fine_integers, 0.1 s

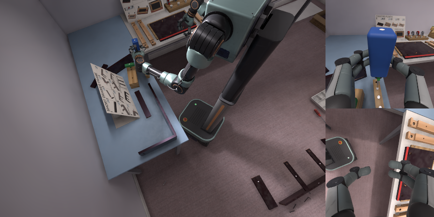R 435 -199 220, 31 17 -93, 92 -31 25, 35, tips 0 -27 129, 12 26 131, -12 26 131. L 637 115 228, 74 -63 -23, -65 -76 0, 35, tips 0 26 145, 12 -26 146, -12 -26 146. Base. Camera -83 678 1043, 29 -29 -91, -81 -58 -7
43542,-19863,21975,24413,18148,5596,3543,0,-2688,12943,1151,2564,13093,-1152,2566,13095,63673,11535,22792,20413,-7505,16108,3501,0,2642,14481,1152,-2567,14586,-1152,-2572,14603,0,0,0

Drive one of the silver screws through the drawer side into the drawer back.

43540,-19889,21968,24411,18147,5598,3528,0,-2681,12945,1152,2554,13101,-1151,2556,13104,63591,11543,22383,20360,-7531,16196,2002,0,-1172,12578,1152,619,13195,-1151,712,13115,0,-1,0
